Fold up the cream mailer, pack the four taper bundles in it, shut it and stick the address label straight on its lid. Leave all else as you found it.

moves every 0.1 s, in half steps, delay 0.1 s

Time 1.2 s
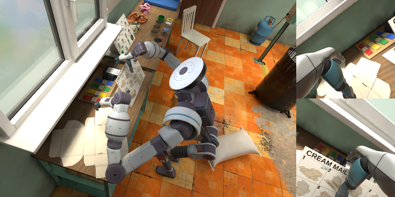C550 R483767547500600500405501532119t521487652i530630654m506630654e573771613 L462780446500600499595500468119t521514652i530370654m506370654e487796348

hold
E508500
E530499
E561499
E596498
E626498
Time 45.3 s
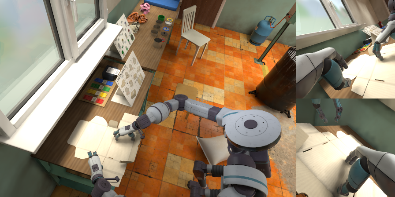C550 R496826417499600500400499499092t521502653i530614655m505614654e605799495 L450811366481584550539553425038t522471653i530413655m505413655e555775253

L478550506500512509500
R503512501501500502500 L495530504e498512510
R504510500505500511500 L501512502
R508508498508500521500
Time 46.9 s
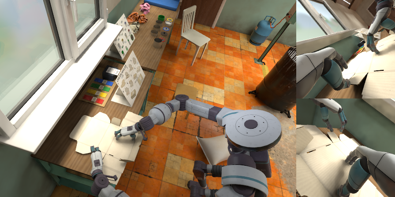C550 R497826417496600502400496499096t518498652i530614655m506614655e605799495 L449816378474581552525558422039t517472653i530413655m505413655e553780260

R496516502497500493500 L500494518t511494499
Rt501500501m501503501 L507484523t510495499
R500520500i500501499 L509480529
R500522500m501504501 L510484535t511495500e490482507
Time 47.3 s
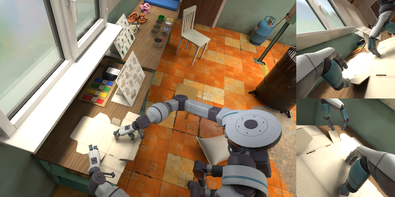C550 R496826417499600500400499499092t521501653i529614655m505613654e605799494 L449813380480584550529554421037t520471653i530413655m505413655e551776262

Re498500501 L513486540
R500524500t501500499i500501500m501505501 L514492549t511496500
R500526500m502505501 L514500558
L514512562t507505502
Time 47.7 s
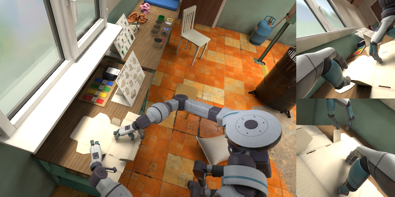C550 R496826418500600501400500500092t521502653i530615654m505613654e605798495 L451808387480584550529554421028t525461651i530413655m505413655e548772264

Rm501505502 L512518558t503508502
R500526500t500499500 L511518550t499506501
R500526500m500506502 L510524544t498505501e490502525
L507526532t496504501
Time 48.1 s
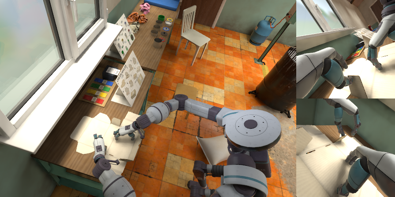C550 R496826418499600500400499500093t522501653i529615654m506613654e605799495 L454811399481584551529554421036t529470653i530413655m505413655e546773269

Rt500499501m501507502 L501516517t495503500
Lt494501500
Rm501508502 L496504500t495500500
Ri500499500
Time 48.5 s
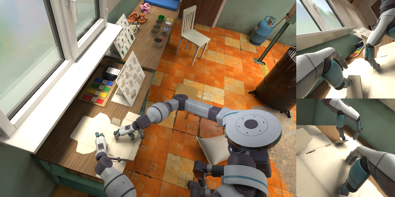C550 R496826418499600501400499500092t522501654i529615654m506613654e605798495 L455813402480584551529555422040t523473654i530413655m505413655e546773270

Rm500509502 Lt498499499
Lt499498499
Rm500510501 L495506503
Rt500499499
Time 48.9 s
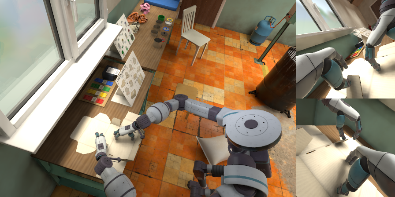C550 R496826418499600501400499500092t521502654i529615654m506613655e605798495 L455813402480584551529555422039t520472653i530413655m505413655e546773271

Rm501511501 Lt500498500
L496506500
Rm501511501 Lt501498500
Rt500498500m501512501 L496506500497502499500t501498500i500502500m500502500
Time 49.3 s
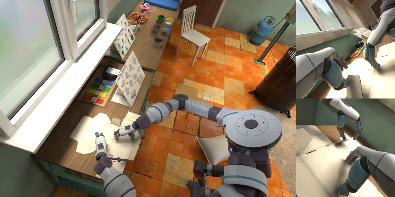C550 R496826418499600501400499500092t521502653i529615654m506613654e605798495 L455813402480584551529555422037t520471653i530413655m505413655e546774271

R497528499 L495508498487512500500t501495500i500505500m500505500
R497530499 L494508496476522500500i500505500m500505500
Rm501512501 L492510497470526501500t501496500i500505500m500505500
L492510497468526502500t500496500i500505500m500505500
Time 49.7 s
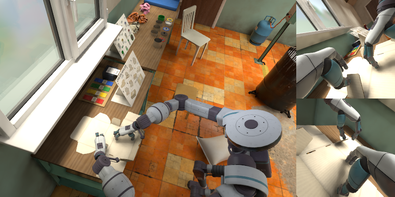C550 R496826417499600501400499500093t521501653i529615654m506614654e605798495 L454814401485589543521546414028t521466653i530418655m505418655e543770276

R500532500 L493510495468526502500i500505500m500505500
L493510495469526499500t500499500i500505500m500506500e478456555
Rm500511501 L494512496469526499500t500502500i500505500m500506500
L494510496467526500500i500505500m500506500
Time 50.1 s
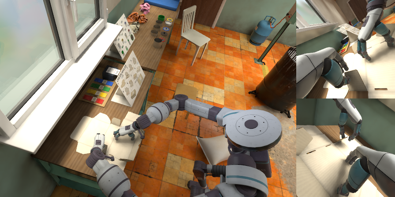C550 R496826417499600501400499500094t521501653i529615654m506616654e605798495 L454815398490596525504526403019t521463653i530424655m506425655e538762286

Rt501498501 L494512496467526500500i500506500m500506500
L494512496468526502500i500506500m500506500
Rm500509502 L495514498468526502500i500506500m500506500
L495512498468526502500t500499500m500502500
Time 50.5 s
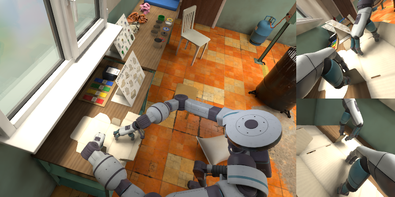C550 R496826417500600500400500499094t521502654i529615654m506617654e605798494 L454817396492600505485504401014t521466653i530431655m505432655e535756300

Rm500508502 L495512498467526500500t501495499i500502499m500500499
L495512498470524501500t501489498i500505498m500502498
Rt501497499 L496512500480514501500t501486497i500507497m501504498
Rm500507501
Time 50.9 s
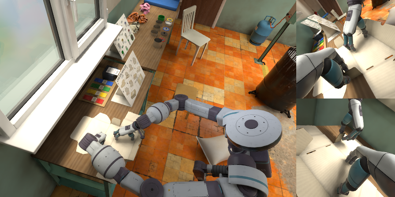C550 R496826417499600500400499499093t521502654i529615654m506616655e605798495 L453818394491599487469484406003t522459652i530436654m506435653e533753313

R500532500499500494500t501497499m499507501 Lm500503499
Lt501493498i499505498
R498532501m499506501
Rm500506501
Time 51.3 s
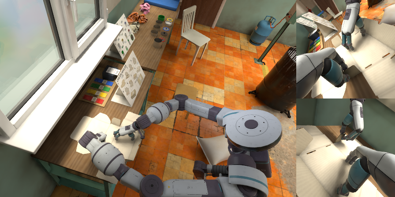C550 R496826417499600501400499499095t521501653i529615654m506616655e605798495 L453818394491598485468483407000t522457652i529437653m506437653e533753313

Rt502498500
Rt502499500m500506501
hold
Rm500505501
hold
Rt502500500 L496508502
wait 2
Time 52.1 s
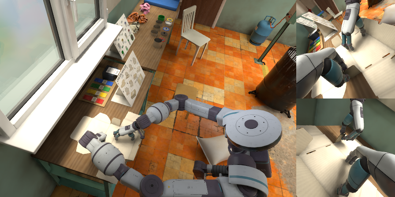C550 R496826417499600501400499499095t521500653i529615654m506616654e605798495 L453818394491598485469483407000t522456652i529437653m506437653e533753313

hold
Rt502501500m500504501
Rm499504502
hold
Rt502501501m499503502
Rt502502501
Rm500503502
L497506499500500500500
L513492494503498510500e503482441
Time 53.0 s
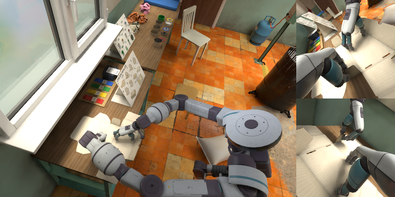C550 R496826417499600501400499499095t521500653i529615654m506616654e605798495 L453818394491598485469483407000t521456652i529437653m506437653e533753313

Rm500502502 L532478487508494521500e507470386
Rt502503501 L546470480510490526500e516466362
L553474481512488525500e521472372
L558484486511488523500e524474389
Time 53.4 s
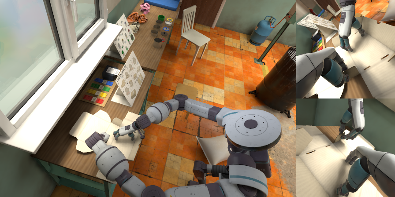C550 R496826417499600501400499499095t521499653i529615654m506615655e605798495 L459814392477597488476482405000t521457652i529437653m506437653e536747290

R501532502t503504500m499503501 L561490489511486523500
Rt503505500 L559502489510480526500
L555514494511476528500
L550522498511474528500
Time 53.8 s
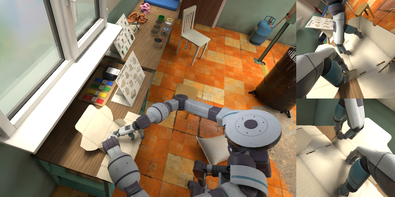C550 R496826417499600500400499499095t521500653i529615654m506615654e605799495 L470812390460591490490485402000t520457652i529438653m505436653e542742273

Rt503505501 L547526500512474525500m501504499
Rt503505501 L539530503514472524500
L532532507515472522500
Rt503506501m499501502 L520530510512474516500t504492499i500504499
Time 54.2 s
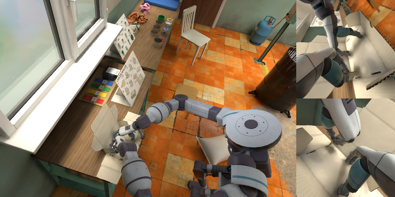C550 R496826417499600500400499499095t521500653i529615654m506616654e605799495 L478816390445583489511494401000t520457652i529438653m506436654e545745266

L511528510509480509500
L503522507504488505500
Lt505491498i500505499m500506498
Rm500500501
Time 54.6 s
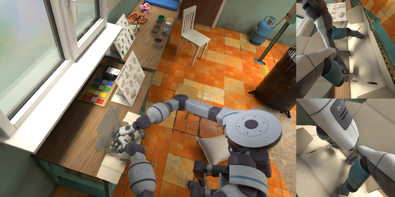C550 R496826417499600501400499498094t521501653i529615654m506616655e605799495 L480818391441580487522500403000t519457652i529439653m506436654e545750266

L498514501
L497516499501500497500t506490497m500506497
Rm500499500 L493522499502502486500
L489528496503504474500
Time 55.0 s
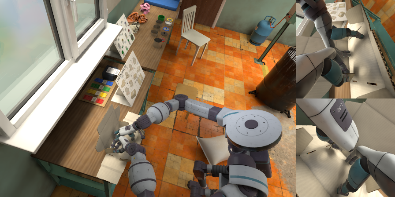C550 R496826417498600501400498499094t521501653i529615654m506616655e605799495 L481818392442580487522500402000t519457652i529439654m505437654e545750266

L484532494504504467500
Rm499499500 L483538493506504466500
Rt504504500 L484534494506504471500e498492505
L484532494505504478500e498494505
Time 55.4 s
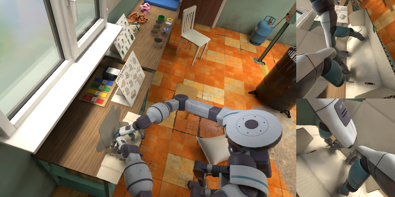C550 R497826417499600501400499499093t521502653i529615654m506615655e605799495 L480822391458591492519500402000t521457652i529439654m505437654e544747267

Rm499499500 L485530496503504483500
Rt504504501 L486534493501504484500
L488530494
Rt504503501 L491528495
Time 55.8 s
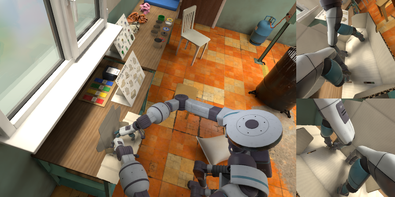C550 R497826417499600501400499498093t521502653i529615654m506615654e605798495 L479824390468595495516500401000t522457652i529439654m505437654e544747268

L492528497
Rm499499500 L492530497
L492532497
L492530497
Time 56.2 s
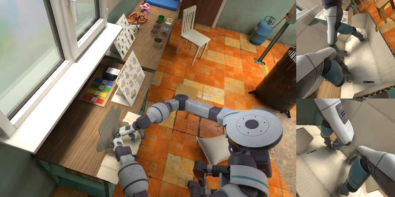C550 R497826417499600501400499498093t521502653i529615654m506615654e605798495 L479825390468595495516500401000t522457652i529439654m505437654e544748268

L494530496
Rt505502501 L494530496
Rm499499501
Lt500491498m501504499
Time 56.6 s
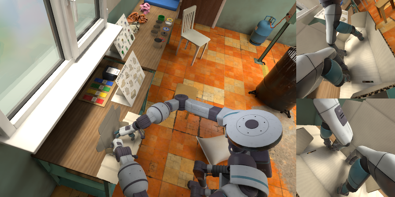C550 R497826417499600501400499498092t521502654i529615654m506614654e605798495 L479826390468595495516500401000t522457652i529439654m506437654e544748268

hold
hold
R496504502 Lt501483494i500510495m500506497
R497476504t504502500 Lt503473490i499517492m501509495
R498446505t500500499 Lt503473489m501509495
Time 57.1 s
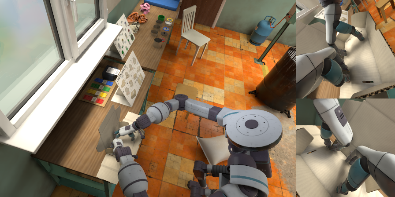C550 R497824417501600501400501499091t525503654i529614654m505614655e604798495 L478826391468595496516501401000t523456652i531440653m506438654e544748268

R503420505t497498499
R510408511m501501499e486454513
R518404520t497498500e493450523 Li495515492
R532420535494504501500e520466537
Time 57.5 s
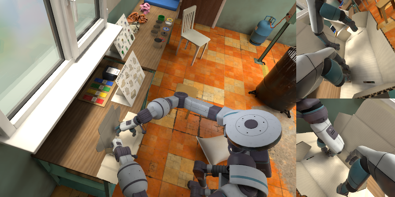C550 R499806420501600500400501499093t522502653i529614654m506615654e602789497 L478826391469595496516501401000t523457652i531440653m506438654e544748268

R547446553486508502500e551492551
R562478570478512506500e587514567
R575498582473514508500e616526575
R579510586471514509500e636528577
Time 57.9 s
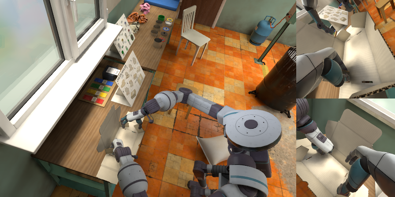C550 R511798432496599487400497507094t521501653i529614654m506615654e617790510 L479826390469595496516501401000t521456652i526440653m506438654e544748268

R579510586471516509500e645520572
R581512586471516509500
R581512586469516510500
R577518587469514508500
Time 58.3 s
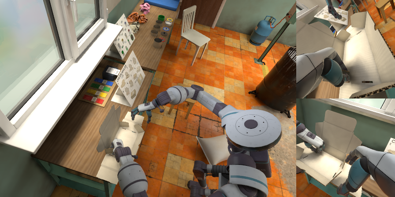C550 R527799449486594469402492519094t521501653i529614654m506615654e648793524 L479826390469595496516501401000t521456652i526440653m506438654e544748268

R573524587467512505500
R567534590466510503500e660452539
R562544592465510501500e652434531
R560548593462508500500
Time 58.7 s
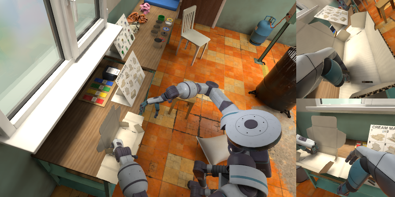C550 R541804466480584449404494528094t521501653i529614654m506615654e680784533 L479826390469595496516501401000t521456652i526439653m506438654e544748268

R555546587464508499500
R534530557478506500500
R509514524490502498500
hold
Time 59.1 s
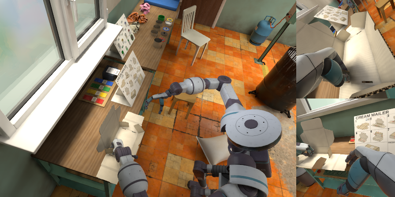C550 R549809478478574437405500532094t521501653i529614654m506615654e696772535 L479826390469595495516500401000t521456652i526439653m506438654e544748268

hold
R495550507495500503500 L494524496
R494594512490498503500
R493616503490498498500 L495526498
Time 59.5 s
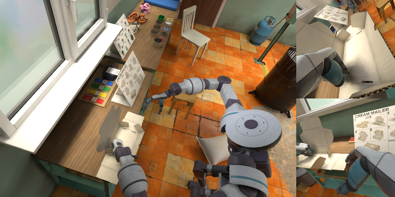C550 R548818479478572434405500531094t521501653i530614654m506615654e696776534 L479826390469595496516501401000t521456652i526439653m506438654e544748268

R488600488493500495500 L495528498
R484586472497500493500 L494528496
R482568462499500494500 L494530496
R479544452
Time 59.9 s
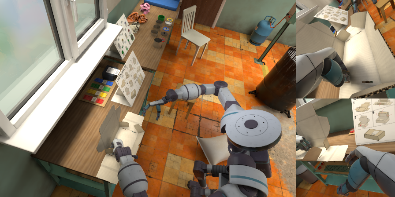C550 R546835474481570431405505531094t521501653i530614654m506615654e693788531 L479826391468595496516501401000t521456652i526440653m506438654e544749268

R476520441e470540488 L494532496
R473502433
R473494433501502502500
R473488433502500504500
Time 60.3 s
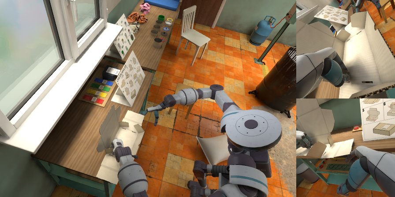C550 R542836461481570432405504531094t521501653i529614654m506615654e686797528 L479826391468595496516501401000t521456652i526440653m506438653e544749268

R474484437503500505500
R477474442503504507500i501501501
R481464451503508507500
R485456459503518505500
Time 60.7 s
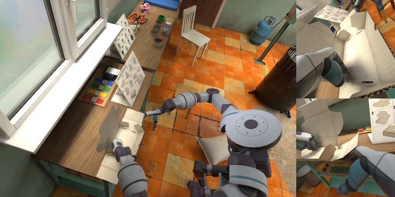C550 R539830449475570433406499534094t521501653i530615655m506615654e681805524 L479826391468595495516501401000t521456652i526440653m506438653e544749268

R484454466500526504500
R476462469500534504500i500499500
R467470473497538504500
R464478475496540502500
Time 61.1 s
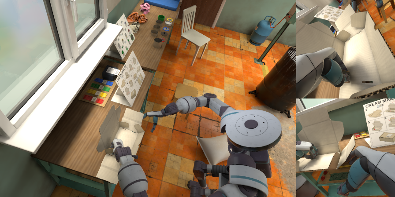C550 R534821443459569440416497554094t521501653i530614655m506615654e676818516 L479826391468595496516501401000t521456652i526440653m506438653e544749268

R462482476496540500500
R459484475496540500500e427566431
R457484474495538498500i501500499
R452486483496530497500
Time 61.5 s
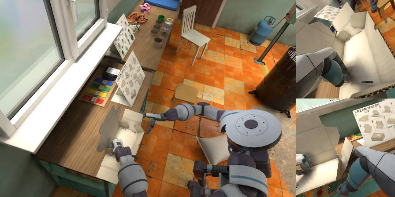C550 R527817439444566450434500575093t521501653i529614655m506615654e663831502 L479826391468595495516501401000t521456652i526440653m506438653e544749268

R446492493496520497500i502501499
R443496501501506502500
R446498499506494508500t501501500
R457496494513482514500
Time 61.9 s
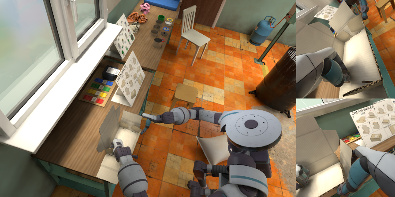C550 R517815438440565454439499579095t520500653i530615654m506615654e652834496 L478826391468595495516501401000t521456652i526440653m506438653e544749268

R470492488518476518500t502502500i501500501e507480523
R481484483521478521500
R488478479518484520500i500500501
R492486484511490515500
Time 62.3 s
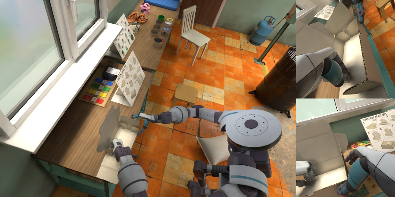C550 R513811435438563454430481568095t521500653i530616655m506615654e653831499 L478826391468595495516501401000t521456652i526440653m506438653e544749268

R492496493t502502500i500498500
hold
Rt503502501i502497501
R495506498502498499500i502496501
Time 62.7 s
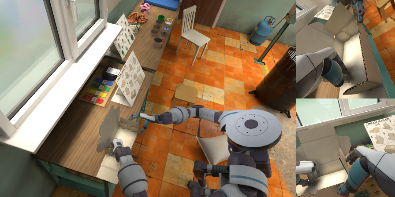C550 R513810434437562454429477567096t521500653i529617654m506615654e653832499 L478826391468595496516501401000t521456652i526440653m506439653e544749268

R485506496507494497500t503503501
R477504493513488494500
R478500491520492486500i502496500
R485498487526498481500i503495500e438464510
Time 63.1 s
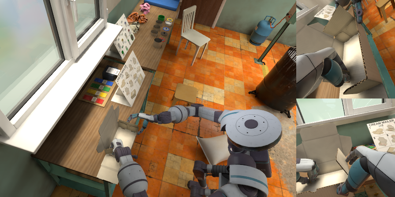C550 R511810434441569457426475562095t522500653i528617654m506615654e649828501 L478826390468595495516501401000t521456652i526440653m506439653e544749268

R488496484532504478500t501504501e426464502
R488496484534504477500i504494501
R488498484533502476500
R486500485533500476500
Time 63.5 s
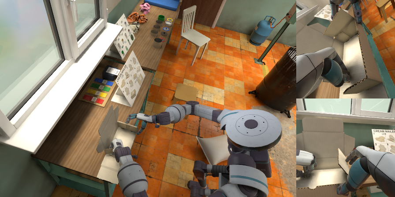C550 R510809433451584476424472559095t521501654i530616654m506615654e635821501 L478826390468595495516501401000t521456652i526440653m506439653e544749268

R486502485533498476500t502504500i503494501
R487502486533496476500e430458489
R487504486532494474500e433456490
R486506489534496473500e433456485
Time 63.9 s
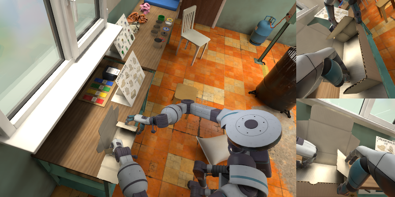C550 R509808431464593496419471551093t521501653i531614655m506615654e621813498 L478826390468595495516501401000t521456652i526440653m506439653e544749268

R487510486532496474500e435460480
R487512486532496474500i500497500
R487514486526494476500
R488516488521488479500
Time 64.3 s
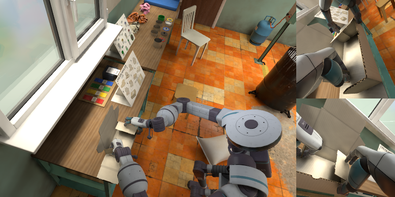C550 R508809430478596516414473543092t521501653i530613655m506615654e610806494 L478826390468595496516501401000t521456652i526440653m506439653e544749268

R489516490507478486500i501498501
R489516492494468492500i501498501
R493516499488464494500i500499501
R495514503488462493500e538494537
